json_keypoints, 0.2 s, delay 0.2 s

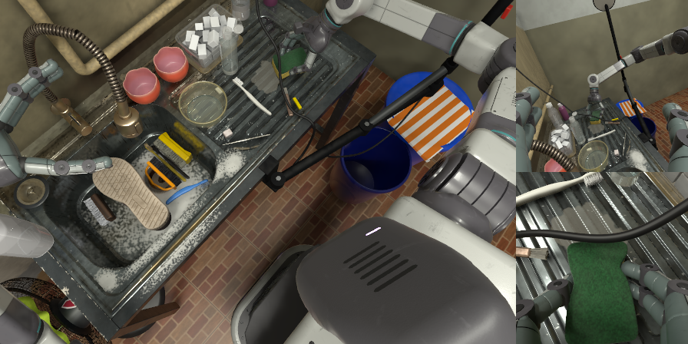R 579 -479 741, 31 44 -84, 87 -48 7, 44, tips 0 -32 146, 12 28 147, -12 29 147. L 598 41 1110, -29 -96 -7, -91 29 -31, 126, tips 0 75 145, 12 -74 147, -12 -74 147. Camera 265 43 1550, 19 -25 -95, -75 -67 3
{"right": {"points": [541.9, -531.9, 842.0, 551.4, -463.2, 739.0, 607.2, -494.2, 743.3], "thumb": [0.0, -32.3, 145.9], "index": [11.5, 28.4, 146.9], "middle": [-11.5, 29.2, 147.2]}, "left": {"points": [632.4, 155.7, 1118.8, 531.9, 62.5, 1087.9, 664.2, 19.5, 1132.6], "thumb": [0.0, 75.2, 145.4], "index": [11.5, -74.1, 146.5], "middle": [-11.5, -74.1, 146.5]}}

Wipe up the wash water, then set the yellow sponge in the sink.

{"right": {"points": [530.5, -551.8, 849.3, 552.2, -486.5, 747.9, 593.1, -513.2, 751.3], "thumb": [0.0, -27.1, 145.0], "index": [11.5, 24.3, 146.2], "middle": [-11.5, 24.7, 146.4]}, "left": {"points": [632.6, 156.0, 1118.5, 532.1, 62.7, 1087.6, 664.3, 19.8, 1132.5]}}
